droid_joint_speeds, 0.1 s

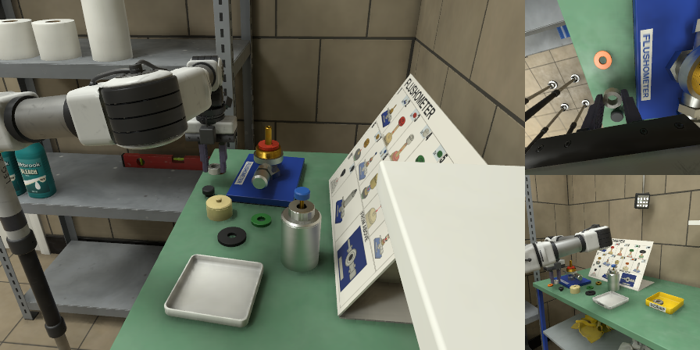R joints 20 100 -93 118 -83 82 8, 578 275 46, 1 1 -100, 100 -1 1, 31. Torso joints 568. Base. Camera 786 -557 477, -10 88 -47, 99 11 -1

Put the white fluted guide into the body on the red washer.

[0.01, 0.22, 0.33, -0.31, 0.36, 0.26, -0.27, 0.82, 0.000, 0.000, 0.000, 0.00]
